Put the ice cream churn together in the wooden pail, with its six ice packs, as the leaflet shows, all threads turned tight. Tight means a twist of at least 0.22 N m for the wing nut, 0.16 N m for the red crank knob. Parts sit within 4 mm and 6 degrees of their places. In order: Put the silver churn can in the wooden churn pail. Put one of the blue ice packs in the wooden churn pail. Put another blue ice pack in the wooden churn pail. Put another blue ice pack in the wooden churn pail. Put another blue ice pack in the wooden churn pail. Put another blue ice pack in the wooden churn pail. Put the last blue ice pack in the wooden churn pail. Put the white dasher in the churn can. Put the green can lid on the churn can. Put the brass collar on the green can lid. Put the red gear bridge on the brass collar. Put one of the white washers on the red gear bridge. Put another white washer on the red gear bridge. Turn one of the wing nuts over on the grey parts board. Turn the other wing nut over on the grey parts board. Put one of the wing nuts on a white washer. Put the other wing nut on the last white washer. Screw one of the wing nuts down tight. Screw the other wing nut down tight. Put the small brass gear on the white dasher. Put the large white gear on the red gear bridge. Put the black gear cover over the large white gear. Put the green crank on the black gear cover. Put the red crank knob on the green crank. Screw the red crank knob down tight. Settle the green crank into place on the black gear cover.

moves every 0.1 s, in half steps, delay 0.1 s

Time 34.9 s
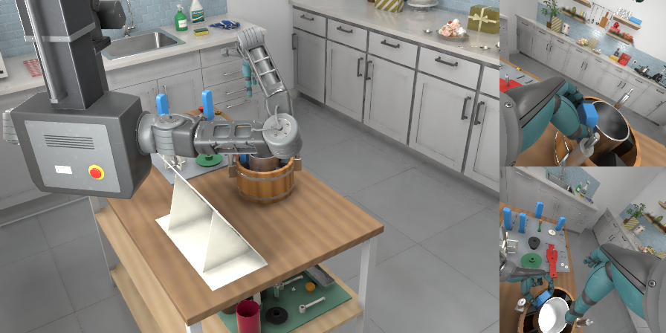C531 R488657648499600500505500600096t515488623i521606624m504606625r487607622e510653549 L478715651575556465458500409041t514481624i523426625m506425625r490457556e343691664

L500530500
L500520500
L500510500
hold
hold
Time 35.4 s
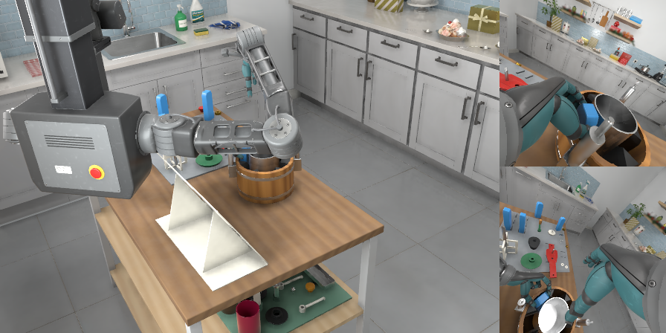C531 R488657649499600500505500600096t515488623i521606624m504606625r487607622e510653549 L478720651575556466458500409041t514481624i523426625m506425625r490457556e343694663

Lt504470491i499515496m499515495
Lt501489498i500505499m500505499
Lt500501500i500499500m500499500
Lt500503500i500497500m500497500
Lt500504500i500495500m499495500
L499504502t501508500i500490500m499490500r500502504
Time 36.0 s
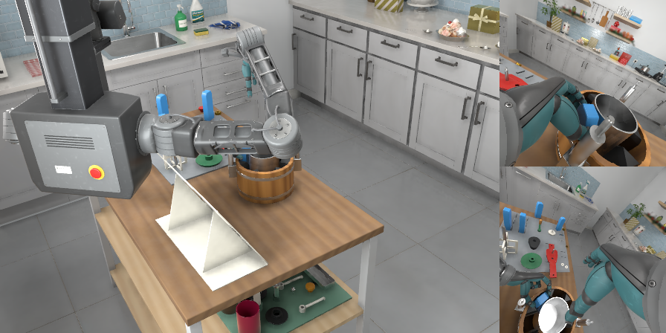C531 R488657648499600500505500600096t515488623i521606624m504606625r487607622e510653549 L478720651575556466458500409046t514485624i524423625m507424625r490457556e343694663

Lt501508500i500495500m499488500r500501505
Lm499488500r500501506
Lt502506500m498490501r500501506
Lr500501505
Lt502506500m498493501
